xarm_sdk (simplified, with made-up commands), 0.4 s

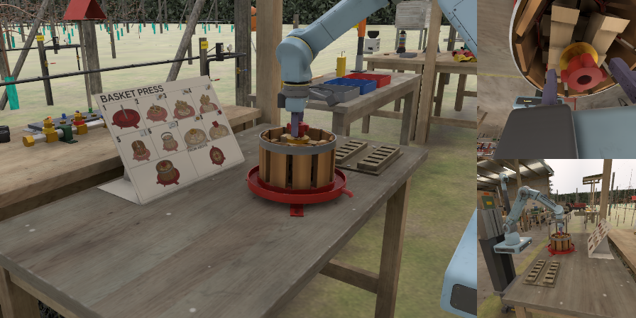R 590 -1 975, 0 -1 -100, 34 -94 1, 72. Base. Camera 93 908 1256, 56 -76 -32, -81 -59 -1
arm.set_servo_cartesian([589.6, -1.1, 975.4, 179.6, -0.1, 19.8])
arm.set_gripper_position(850)
base.move(0.0, 0.0, 0.0)

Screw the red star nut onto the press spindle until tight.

arm.set_servo_cartesian([568.6, -20.3, 975.3, 179.6, 0.1, 70.3])
base.move(0.0, 0.1, 0.0)
